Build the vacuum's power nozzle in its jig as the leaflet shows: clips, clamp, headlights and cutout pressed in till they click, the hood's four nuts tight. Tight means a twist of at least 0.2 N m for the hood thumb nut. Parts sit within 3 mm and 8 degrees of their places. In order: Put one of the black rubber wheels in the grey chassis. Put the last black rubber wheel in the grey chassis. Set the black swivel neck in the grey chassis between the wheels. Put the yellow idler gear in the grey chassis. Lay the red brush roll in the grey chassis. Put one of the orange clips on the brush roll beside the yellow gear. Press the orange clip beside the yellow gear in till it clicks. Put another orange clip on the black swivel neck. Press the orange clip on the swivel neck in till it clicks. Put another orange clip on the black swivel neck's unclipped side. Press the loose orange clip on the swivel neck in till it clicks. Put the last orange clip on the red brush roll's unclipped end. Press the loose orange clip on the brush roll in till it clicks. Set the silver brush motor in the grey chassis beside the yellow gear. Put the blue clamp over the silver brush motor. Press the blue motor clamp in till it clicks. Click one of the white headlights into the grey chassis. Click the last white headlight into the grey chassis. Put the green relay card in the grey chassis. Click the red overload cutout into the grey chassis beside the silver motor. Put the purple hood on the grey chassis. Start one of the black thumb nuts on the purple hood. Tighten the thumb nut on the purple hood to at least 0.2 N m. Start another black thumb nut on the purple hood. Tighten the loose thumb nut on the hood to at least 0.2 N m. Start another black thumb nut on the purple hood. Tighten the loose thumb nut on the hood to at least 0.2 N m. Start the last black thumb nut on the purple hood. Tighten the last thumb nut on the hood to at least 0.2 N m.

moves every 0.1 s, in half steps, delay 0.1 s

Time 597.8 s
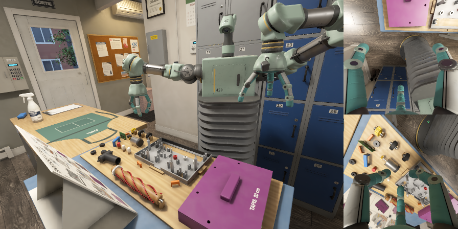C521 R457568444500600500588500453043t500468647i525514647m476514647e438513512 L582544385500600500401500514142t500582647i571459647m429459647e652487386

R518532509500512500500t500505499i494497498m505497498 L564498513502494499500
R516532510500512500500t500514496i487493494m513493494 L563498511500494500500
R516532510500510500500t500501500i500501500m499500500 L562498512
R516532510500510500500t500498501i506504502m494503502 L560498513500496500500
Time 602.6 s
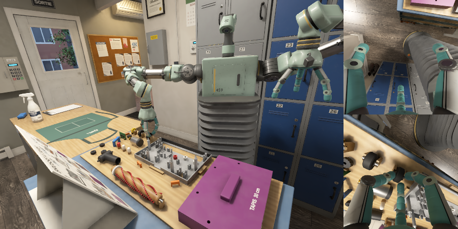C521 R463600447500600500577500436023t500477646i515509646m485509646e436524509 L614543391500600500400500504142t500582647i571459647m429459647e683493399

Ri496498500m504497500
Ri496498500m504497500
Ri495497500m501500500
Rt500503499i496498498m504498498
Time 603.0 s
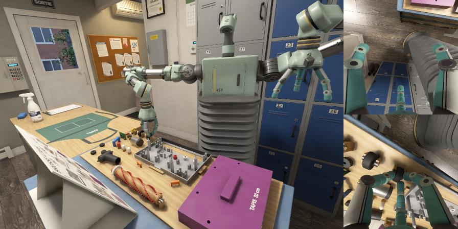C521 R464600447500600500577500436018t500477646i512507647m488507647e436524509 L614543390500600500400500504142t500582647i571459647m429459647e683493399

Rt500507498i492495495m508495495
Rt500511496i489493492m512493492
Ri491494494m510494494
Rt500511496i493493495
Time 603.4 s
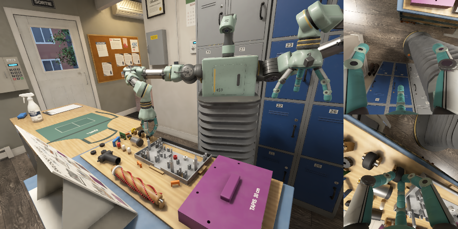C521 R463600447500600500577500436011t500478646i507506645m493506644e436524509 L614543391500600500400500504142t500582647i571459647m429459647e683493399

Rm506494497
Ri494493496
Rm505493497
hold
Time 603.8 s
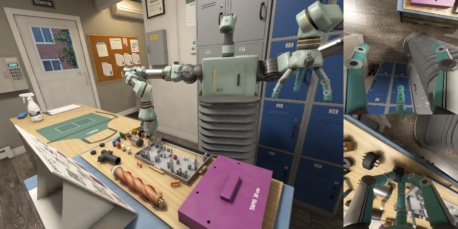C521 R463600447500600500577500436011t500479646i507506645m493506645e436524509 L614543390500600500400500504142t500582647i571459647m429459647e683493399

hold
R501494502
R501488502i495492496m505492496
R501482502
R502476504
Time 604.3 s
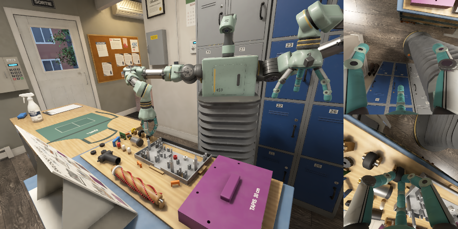C521 R463600447500600500577500436011t500479646i507506645m493506645e436524509 L614543391500600500400500504142t500582647i571459647m429459647e683493399

R504456503
R502436499
R501416484
R501406470
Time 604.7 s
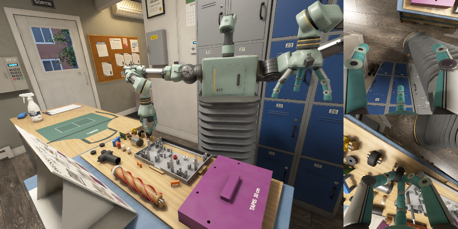C521 R463594447500600500577500436011t500478647i508505645m493505645e436521510 L614543391500600500400500504142t500582647i571459647m429459647e683493399

R502416450t500511495i496492496m504492496e486610431
R502436430
R503456414
R506472395m503493497
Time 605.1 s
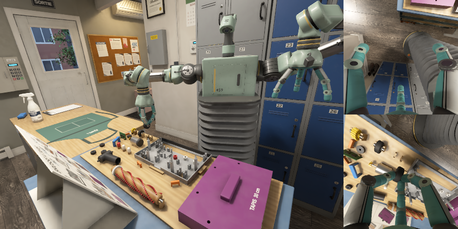C521 R463580440500600500577500436011t500478647i508505645m493505645e435534502 L614543391500600500400500504142t500582647i571459647m429459647e683493399

R507482377e510528355
R508498365501498502500e513502362
R504516362e518488373
R502548390t500512494i497492497m502493497e517498412
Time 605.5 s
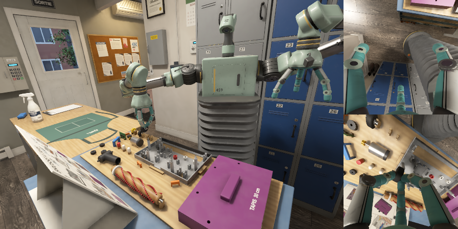C521 R464577420500600501577500437011t500478646i508505645m493505645e436542479 L613543390500600500400500504142t500582647i571459647m429459647e683493399

R502582430e513516454 L502498504
R501598470e508532489
R501594493
R501566502
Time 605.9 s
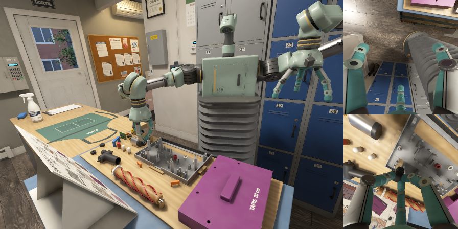C521 R464588405500600502578501437011t500478646i508505645m493505645e438543468 L614543390500600500400500504142t500582647i571459647m429459647e683493399

hold
hold
Rt500512495m501492498
hold
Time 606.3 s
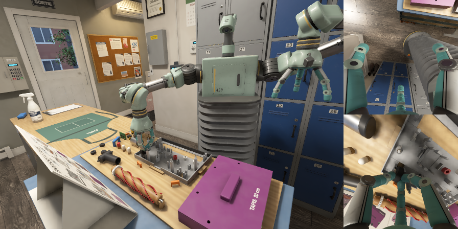C521 R464596405500600501578501437011t500478646i508505645m493505645e438547469 L614543391500600500400500504142t500582647i571459647m429459647e683493399

R501498502
R501500502
R503502501501500502500
R504504500
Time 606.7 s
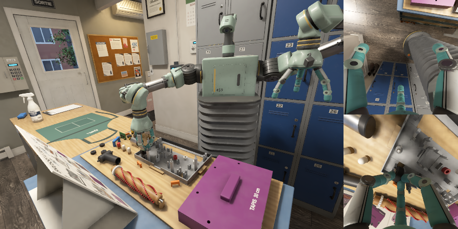C521 R464597405500600501578501437011t500478646i508505645m492505645e438548469 L614543391500600500400500504142t500582647i571459647m429459647e683493399

R504506500
R503508501
R501510502
R502510504
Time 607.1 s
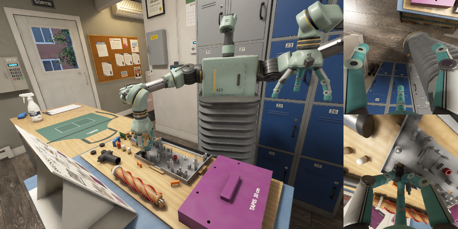C521 R464598404499600501578502437011t500478646i508505645m492505645e439548469 L614543391500600500400500504142t500582647i571459647m429459647e683493399

R502510504
R504510503
R503508501
R503506501
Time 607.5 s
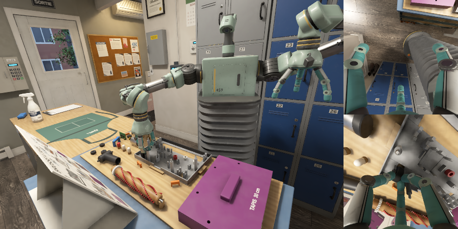C521 R464600405499600501578502437011t500478646i508505645m492505645e439549469 L614543391500600500400500504142t500582647i571459647m429459647e683493399

R501502502
hold
hold
Rt500511495i497495497m503495497
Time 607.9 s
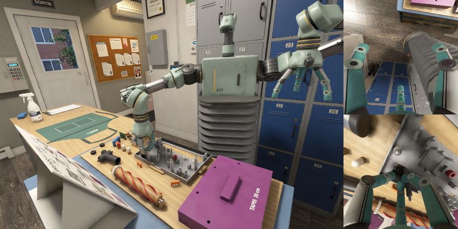C521 R464601405499600501578502437011t500478646i508505645m492505645e439550469 L614543391500600500400500504142t500582647i571459647m429459647e683493399

R501496502t500505498i499497499m501497499
R501494502t500499500i501500500m499500500
R501488502t500498500i502500500m498501500
R502462504t500497500i503501500m497501500
R498432514500496500500t500501500i501500500m499500500
R487416551498474501500t500498500i503501500m497501500
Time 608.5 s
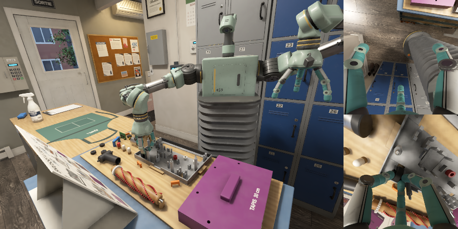C521 R464600405499600501578502437015t500475646i509506645m491506645e439549469 L614543391500600500400500504142t500582647i571459647m429459647e683493399

R472422594498448501500t500493500i513507501m487507501
R460448633500428500500t500494500i514507501m486507501
R455472653500418500500t500498500m488506501
R453490663501416497500t500502500i506503501
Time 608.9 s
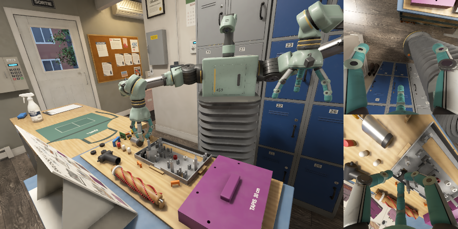C521 R460587416498600500590502457032t500470646i518510646m482510646e435540481 L614543390500600500400500504142t500582647i571459647m429459647e683493399

R453496663501416497500
R455500658501418497500m499501500
R457506650502424499500i501501500e547414655
R467522619500438500500e545432616
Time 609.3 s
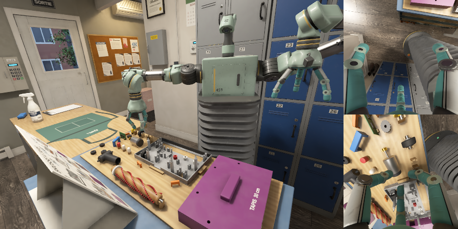C521 R452587444499600500600501504039t500472646i524513647m476513646e436526512 L613543391500600500400500504142t500582647i571459647m429459647e683493399

R477536585500456500500e534458575
R489532546500474500500e517484534
R496518520e505496511
hold
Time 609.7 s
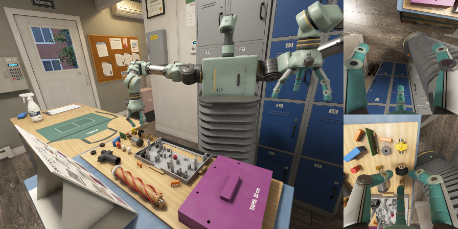C521 R447592460500600499594500534040t500472646i524514647m476514646e443516529 L614543391500600500400500504142t500582647i571459647m429459647e683493399

hold
hold
R503510501
R501524502
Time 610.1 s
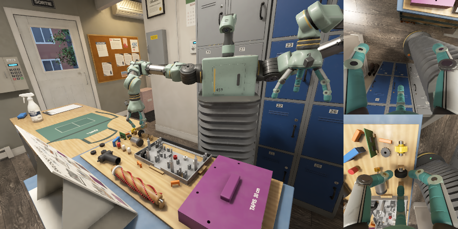C521 R447592461500600500594500535040t500472646i524514647m476514646e443516529 L613543390500600500400500504142t500582647i571459647m429459647e683493399

R501536502
R501536502
R503528501
R503518501
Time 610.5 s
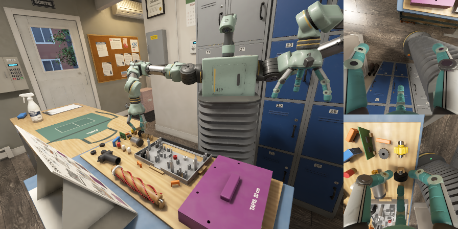C521 R447597461500600500594500535040t500472646i524514647m476514646e442517528 L613543391500600500400500504142t500582647i571459647m429459647e683493399

R503508501500500500500
hold
hold
Rt500504500i496498500m503498500
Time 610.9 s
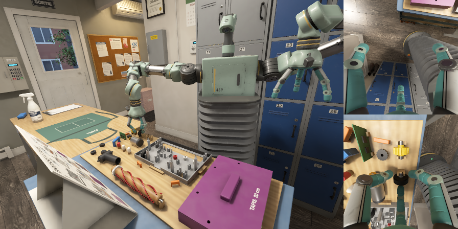C521 R447600461500600500594500535040t500472646i524514647m476514646e442518527 L614543391500600500400500504142t500582647i571459647m429459647e683493399

Rm504498500
Rt500504500i496497500
Rt500504500i496497500m504498500
Rt500504500i496497500m504498500
Rt500504500i495498500m499500500
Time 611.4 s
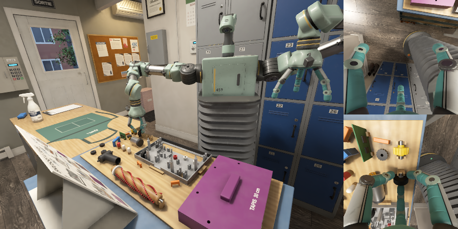C521 R447600461500600500594500535031t500477646i520511647m479512646e442518527 L614543391500600500400500504142t500582647i571459647m429459647e683493399

Rt500504500i495498500m499501500
Rt500504500i495498500
Rt500504500i495497500
Rt500504500i495497500
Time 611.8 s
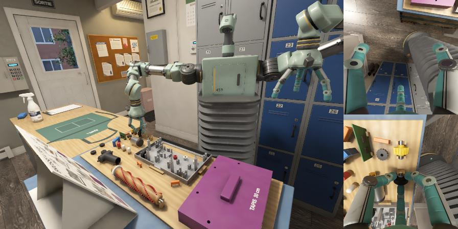C521 R447600461500600500594500535024t500482646i515509647m479512647e442518527 L614543391500600500400500504142t500582647i571459647m429459647e683493399

Rt500504500i495497500
Rt500504500i495497500
Rt500504500i500500499
Rt500505500
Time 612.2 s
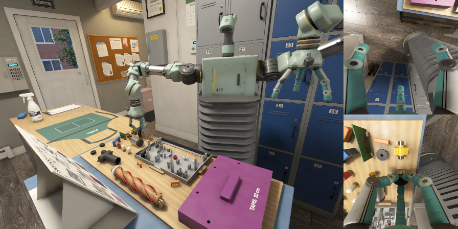C521 R447600461500600500594500535018t500486646i511506648m479512647e442518527 L613543391500600500400500504142t500582647i571459647m429459647e683493399

Rt500501500i498499499m501499500
Rt500502499i493496498m505496498
Rt500502498i492495497m507495497
Rt500504498i492496497
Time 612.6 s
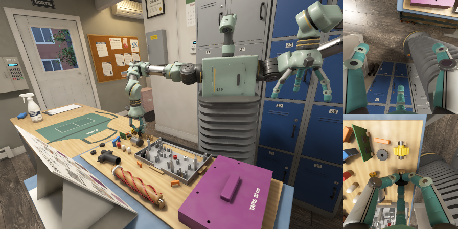C521 R447600461500600500594500535015t500489647i510505647m479512647e442518527 L613543391500600500400500504142t500582647i571459647m429459647e683493399

Rt500505498i493498497m508496497
Rt500505497i493498496m510495496
hold
Rt500505497i492498496
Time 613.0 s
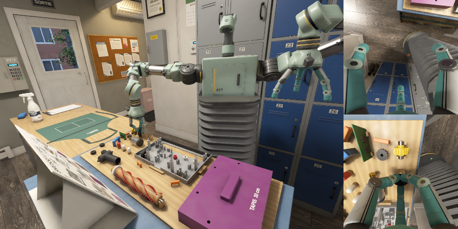C521 R447600461500600500594500535011t500490646i507503646m480511646e442518527 L613543391500600500400500504142t500582647i571459647m429459647e683493399

hold
R503494501m510494496
R503488501i492499497
R503482501t500504498
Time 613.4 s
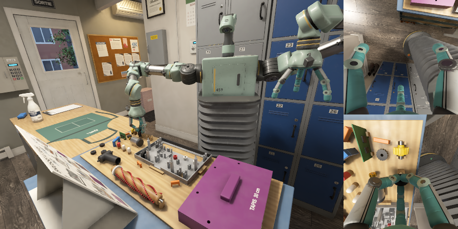C521 R447600461500600500594500535011t500490645i507503646m480511646e442518527 L613543391500600500400500504142t500582647i571459647m429459647e683493399

R501474502
R501452502
R504424498
R514394482
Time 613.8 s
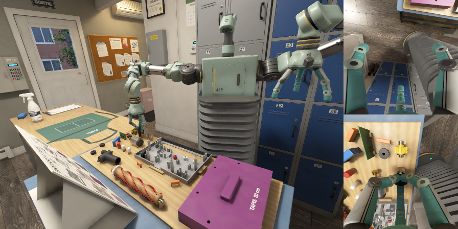C521 R447595461500600500594500535011t500490645i507503646m480511646e442517528 L613543391500600500400500504142t500582647i571459647m429459647e683493399

R529382459
R550400424i491499496m512494495
R569428395t499505498i490498495m513493494
R583462373t499506497i489498494m514493493
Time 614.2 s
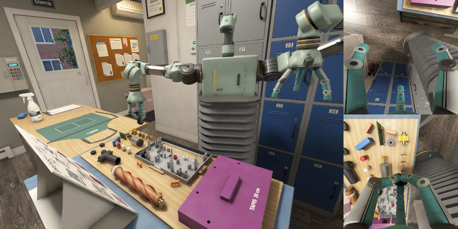C521 R452577453499600500594501535011t500490645i507503646m480511646e441517525 L614543391500600500400500504142t500582647i571459647m429459647e683493399

R589482363t499507497i488498494m515492493
R591494362499502498500t499507497e487602286
R594496363t500506497i490495494m511494495e506566297
R592496364t500504498i492496496m509496497e523522309
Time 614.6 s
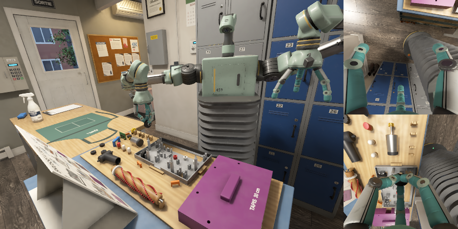C521 R466575430500600500594500535010t500491645i506503646m480511646e434535494 L613543390500600500400500504142t500582647i571459647m429459647e683493399

R592496364e532496324
R590496365i492497496e546486333
R590496365m510495496e555482344
R589496363t500505497i491496495m511494495e567482350
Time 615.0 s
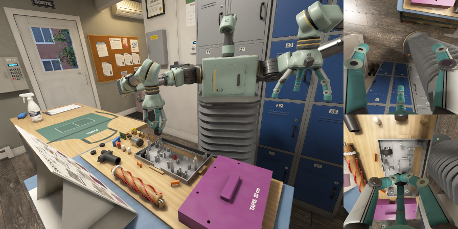C521 R481574407500600500594500534011t500491646i507502646m480511647e439537463 L614543391500600500400500504142t500582647i571459647m429459647e683493399

R589500363t500506497i490496494m512493495
R588510366t500507496i488495493m513493494
R582526376
R561564410
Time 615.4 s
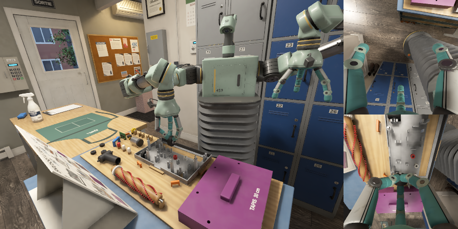C521 R496575383500600500594500534010t500491645i506502646m480511646e451534438 L614543390500600500400500504142t500582647i571459647m429459647e683493399

R535600449
R512614483
R499598498
R497560504
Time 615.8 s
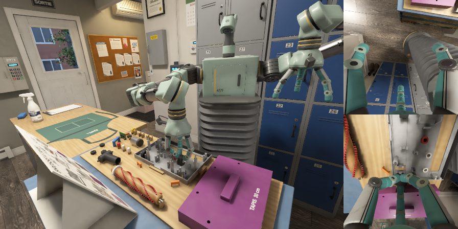C521 R502591373500600500594500534010t500491645i506502646m480511646e460542429 L614543390500600500400500504142t500582647i571459647m429459647e683493399

Rt500505498i491497495m512494495
Rt500504498i492498496m510495496
R501498502500502500500
hold
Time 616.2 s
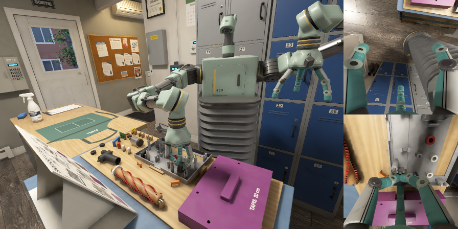C521 R502597374500600500594500534010t500491645i506502646m480511646e460547430 L614543391500600500400500504142t500582647i571459647m429459647e683493399

R499498503
hold
R500500504499500498500
R498502505496502497500
R500506504
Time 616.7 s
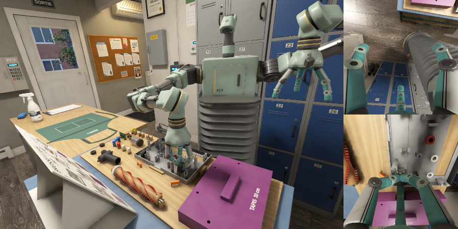C521 R502597374500600500594500534010t500491645i506502646m480511646e460548430 L614543390500600500400500504142t500582647i571459647m429459647e683493399

R500508504
R501510502
R499510503
R499508503
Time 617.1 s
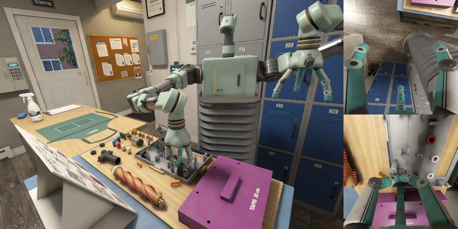C521 R502598374501600498594499533010t500491645i506502646m480511646e459549431 L614543391500600500400500504142t500582647i571459647m429459647e683493399

R499508503
R501508502
R501508502
R501506502
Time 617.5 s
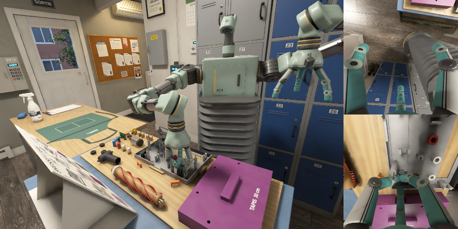C521 R502600374501600498594499533010t500491645i506502646m480511646e459551431 L614543390500600500400500504142t500582647i571459647m429459647e683493399

hold
hold
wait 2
Rt500503499i494499497m507496497
R499496503t500501500i498500499m503499499
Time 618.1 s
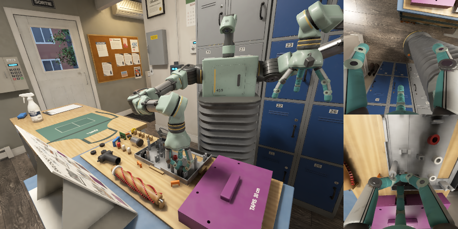C521 R502601374501600498594499533010t500491645i506502646m480511646e459551431 L614543391500600500400500504142t500582647i571459647m429459647e683493399

Rt500499500i501500500m499500500
R499490503t500498500i502501500m498501500
R501462502t500496500i503502500m498501500
R499428503t500500499i500501500m501500500
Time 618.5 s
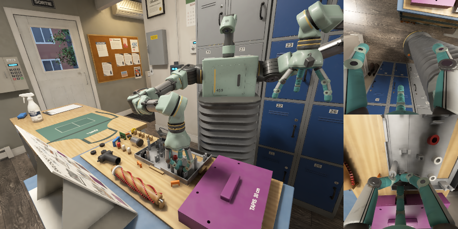C521 R502601374501600498594499533014t500489646i508502646m477512647e459551431 L614543390500600500400500504142t500582647i571459647m429459647e683493399

R494392505500496500500t500494500i506504500m497502500
R479376512500490500500t500485501i516510501m490507500
R439394525500474500500t500476501i523514501m483511500
R396428542500458500500t500478501i522514501m484510500
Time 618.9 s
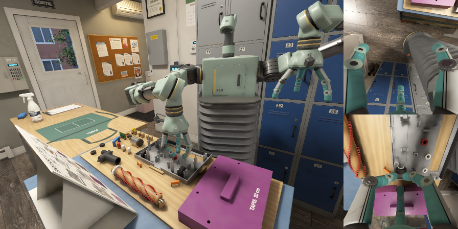C521 R500584375501600498593499536031t500479646i516508646m473515647e458541430 L614543390500600500400500504142t500582647i571459647m429459647e683493399

R363466556503446501500t500486500m491506500
R350486562503440501500m498501500
R348496563501440502500m503498500e442478600
R347498561500440500500t500499500m504497500e448482599
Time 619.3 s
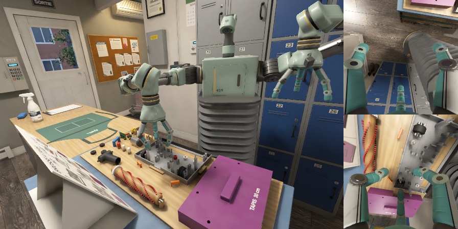C521 R478578383501600499578499562066t500461647i534520647m461523647e447532443 L614543391500600500400500504142t500582647i571459647m429459647e683493399

R349496560500440500500e458486592
R351496559501438502500
R351496559499438503500
R352500561499438503500
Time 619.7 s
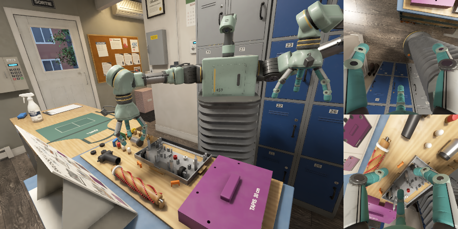C521 R452578393502600500552499585064t500460647i535520647m465520647e439529460 L614543391500600500400500504142t500582647i571459647m429459647e683493399

R352508561499440503500
R357522558501440502500
R375552550499444503500
R402580541499450503500
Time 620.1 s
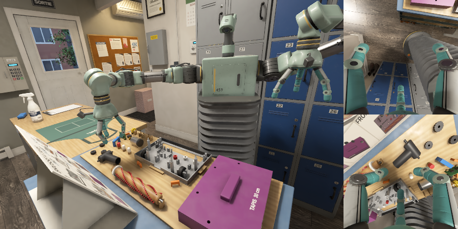C521 R427580403501600500520500598064t500460647i535520647m465520647e436527472 L614543391500600500400500504142t500582647i571459647m429459647e683493399

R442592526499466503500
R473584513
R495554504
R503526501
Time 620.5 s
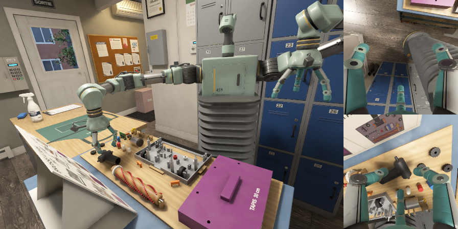C521 R416595407501600500501500600064t500460647i535520647m465520647e435532475 L613543391500600500400500504142t500582647i571459647m429459647e683493399

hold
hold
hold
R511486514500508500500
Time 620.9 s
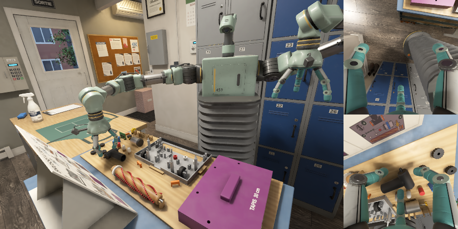C521 R416597407500600500501500600064t500460647i535520647m465520647e435533475 L614543391500600500400500504142t500582647i571459647m429459647e683493399

R522480527500518500500
R530486539500526500500
R531502541500526500500
R523510529500518500500
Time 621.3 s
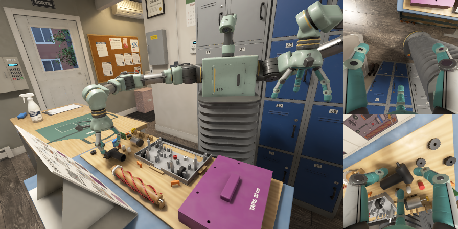C521 R420595411500600500511500599064t500460647i535520647m465520647e435532479 L613543391500600500400500504142t500582647i571459647m429459647e683493399

R514506515
hold
hold
hold
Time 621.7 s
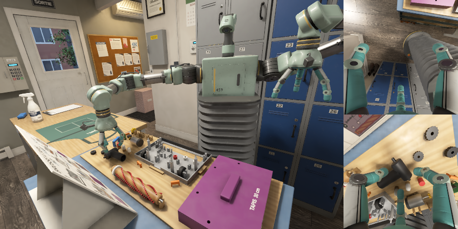C521 R422597414500600500516500599064t500460647i535520647m465520647e434533483 L613543391500600500400500504142t500582647i571459647m429459647e683493399

R502508499500490500500
R503520496500482500500
R503534496500480500500
R504538498500486500500
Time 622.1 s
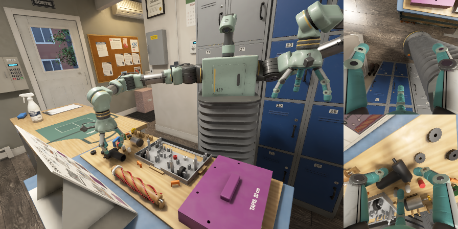C521 R422599413500600500510500599064t500460647i535520647m465520647e434533483 L614543391500600500400500504142t500582647i571459647m429459647e683493399

R502534499
R503528501
R503518501
R504510503
